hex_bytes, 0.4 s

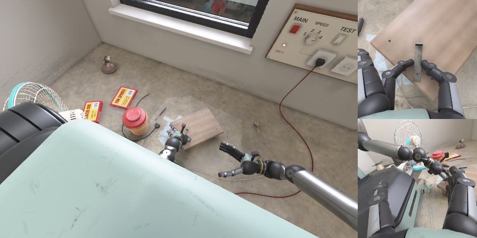R 202 694 179, -97 7 23, 24 25 94, 126, tips 0 -75 145, 23 74 147, 0 74 147, -23 74 147. L 30 875 380, 25 78 57, 89 4 -45, 13, tips 0 16 144, 23 -100 131, 0 -15 147, -23 -100 131. Camera 983, 0 87 49, 100 0 0

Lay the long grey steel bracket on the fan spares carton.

8008008008008008000008008008008008008008008008008008008008267F87D4800800800E7D8007E27FC800800800800828801800800800
